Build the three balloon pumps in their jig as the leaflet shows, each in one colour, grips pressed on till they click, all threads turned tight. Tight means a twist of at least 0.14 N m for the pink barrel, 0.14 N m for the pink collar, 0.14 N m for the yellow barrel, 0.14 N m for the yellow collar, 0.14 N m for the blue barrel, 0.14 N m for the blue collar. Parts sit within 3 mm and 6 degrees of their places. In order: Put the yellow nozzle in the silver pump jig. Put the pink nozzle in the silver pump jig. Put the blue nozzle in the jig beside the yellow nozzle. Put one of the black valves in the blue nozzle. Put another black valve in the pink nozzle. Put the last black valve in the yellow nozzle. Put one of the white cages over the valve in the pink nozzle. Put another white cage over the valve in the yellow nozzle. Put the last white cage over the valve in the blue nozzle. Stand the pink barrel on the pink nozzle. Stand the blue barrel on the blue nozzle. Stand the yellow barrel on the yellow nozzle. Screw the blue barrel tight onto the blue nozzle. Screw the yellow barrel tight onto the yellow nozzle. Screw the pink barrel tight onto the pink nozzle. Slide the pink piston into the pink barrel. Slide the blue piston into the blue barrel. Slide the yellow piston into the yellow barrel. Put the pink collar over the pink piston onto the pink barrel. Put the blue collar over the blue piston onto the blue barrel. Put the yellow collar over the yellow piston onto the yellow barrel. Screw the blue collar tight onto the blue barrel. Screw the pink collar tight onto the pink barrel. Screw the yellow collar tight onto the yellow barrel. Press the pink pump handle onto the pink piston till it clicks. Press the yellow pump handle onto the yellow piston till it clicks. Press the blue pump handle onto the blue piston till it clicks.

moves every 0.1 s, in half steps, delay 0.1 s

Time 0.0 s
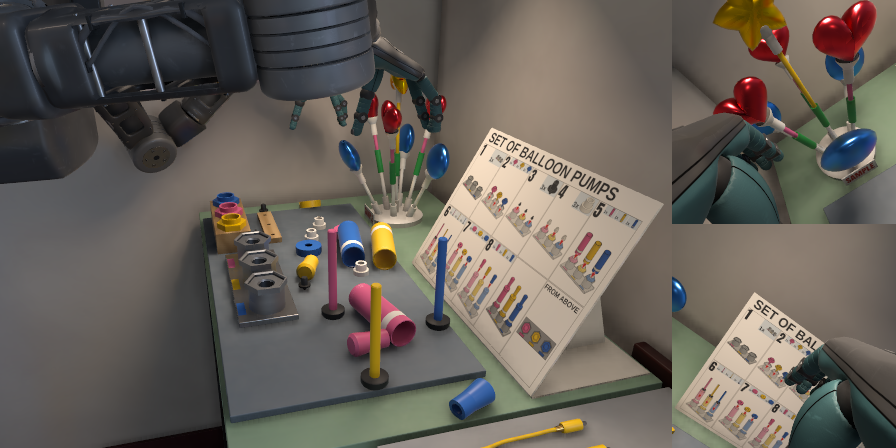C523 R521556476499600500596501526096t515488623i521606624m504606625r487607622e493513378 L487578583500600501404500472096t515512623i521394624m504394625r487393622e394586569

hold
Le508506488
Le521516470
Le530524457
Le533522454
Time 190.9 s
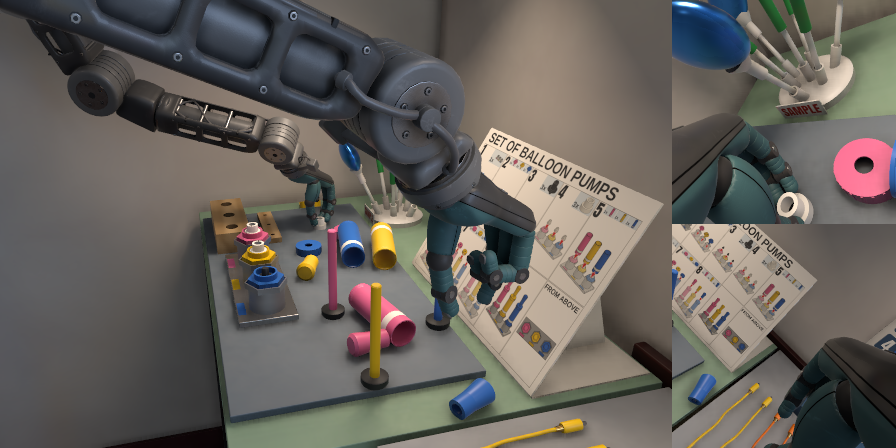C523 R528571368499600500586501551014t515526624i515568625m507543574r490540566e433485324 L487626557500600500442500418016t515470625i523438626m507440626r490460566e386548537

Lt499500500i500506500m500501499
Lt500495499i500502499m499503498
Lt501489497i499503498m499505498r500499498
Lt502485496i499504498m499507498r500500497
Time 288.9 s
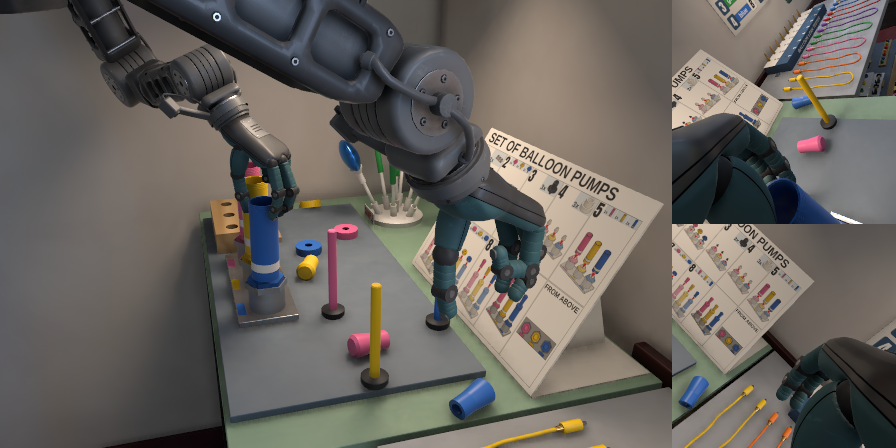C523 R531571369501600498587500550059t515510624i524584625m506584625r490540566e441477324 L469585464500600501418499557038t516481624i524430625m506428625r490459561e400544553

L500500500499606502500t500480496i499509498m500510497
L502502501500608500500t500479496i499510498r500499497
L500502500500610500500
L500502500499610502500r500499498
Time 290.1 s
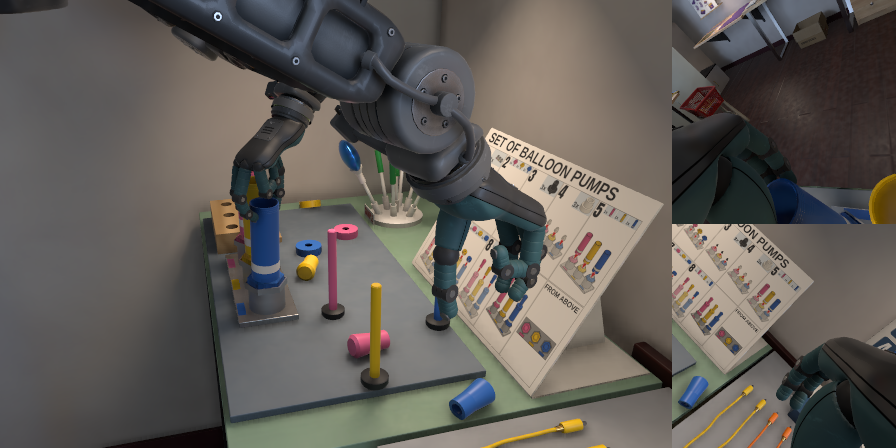C523 R531571369501600498587500550059t515510624i524584625m506584625r490540566e441477324 L469585465500600500563500578037t516481625i524431625m507428625r490458556e435524551

hold
L500502500500516500500
L500502500500530500500
L501502498501540498500
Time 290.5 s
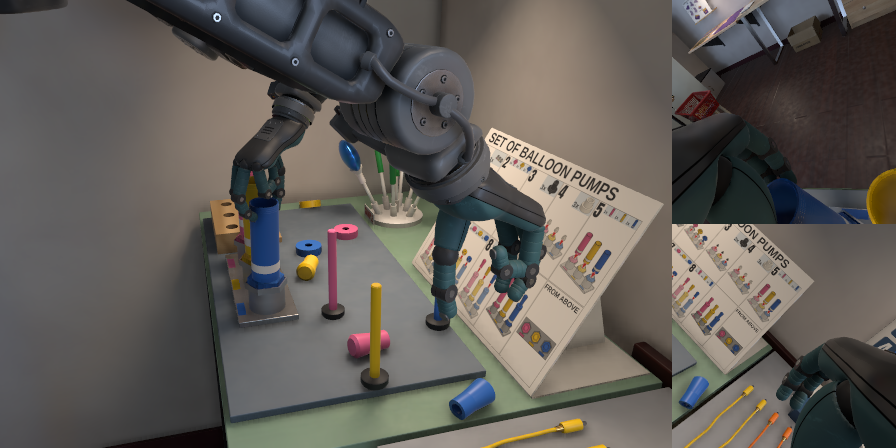C523 R531571369501600498587500550059t515510624i524584625m506584625r490540566e441477324 L469585465500600499570500571037t516481625i524431625m507428625r490458556e436524549

L501502498501540498500
L500502500503540499500
L500502500502540501500
L500502500500540500500
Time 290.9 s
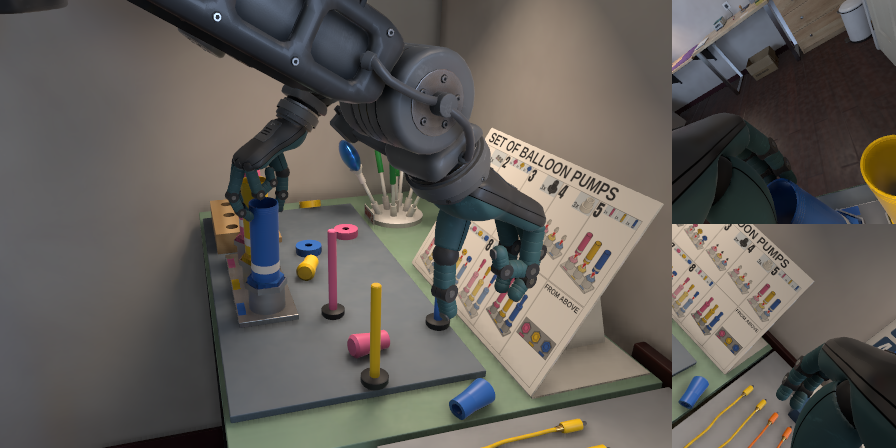C523 R531571369501600498587500550059t515510624i524584625m506584625r490540566e441477324 L469585465500600500585500552037t516481625i524431625m507428625r490458556e440522544

L500502500501540498500
L502502501501540498500
L502502501501540498500
L502502501503540499500
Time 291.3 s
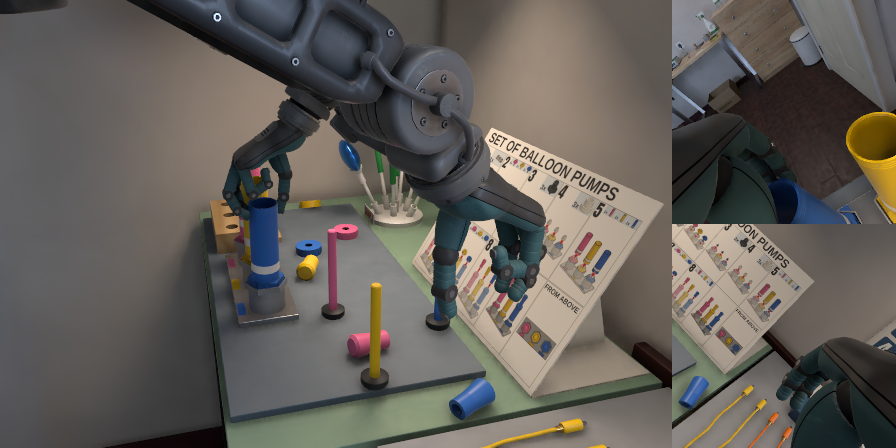C523 R531571369501600498587500550059t515510624i524584625m506584625r490540566e441477324 L469585465500600499597500523037t518481625i524430625m506428625r490458556e444520536

L500502500503538499500
L501500498500530500500t496480495r500499500
L500500500500520500500
L500502500501516498500
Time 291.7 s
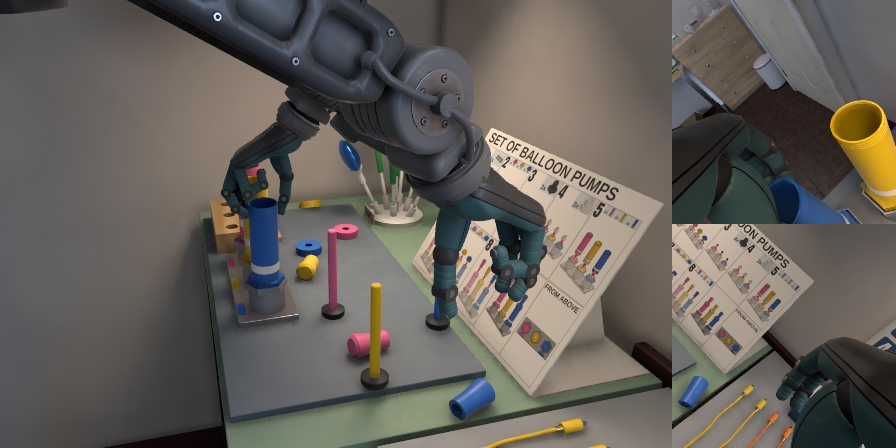C523 R531571369501600498587500550059t515510624i524584625m506584625r490540566e441477324 L469585465499600500600501503037t519481625i524430625m506429625r490457556e446518532

L500500500500500500500t493480495
hold
hold
hold
